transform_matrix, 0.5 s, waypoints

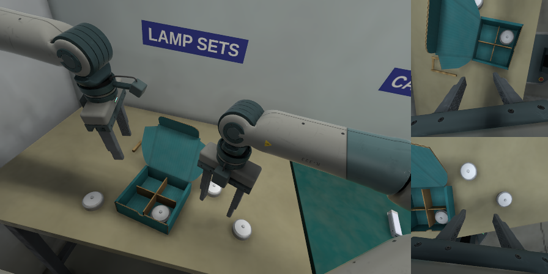R 396 -267 122, 0 1 -100, -36 -93 -1, 70. L 459 15 197, 19 -4 -98, -96 -20 -18, 70. Camera 85 -230 585, 77 5 -63, 17 -98 13
right matrix: 0.934 -0.357 -0.001 0.396 -0.357 -0.934 0.011 -0.267 -0.005 -0.010 -1.000 0.122; gripper: 0.070
left matrix: 0.188 -0.964 0.187 0.459 -0.980 -0.198 -0.036 0.015 0.072 -0.176 -0.982 0.197; gripper: 0.070

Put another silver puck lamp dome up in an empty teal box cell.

right matrix: 0.997 0.074 0.001 0.401 0.074 -0.997 -0.003 -0.362 0.000 0.003 -1.000 0.075
left matrix: 0.524 -0.852 0.023 0.385 -0.852 -0.524 -0.007 0.087 0.018 -0.016 -1.000 0.092
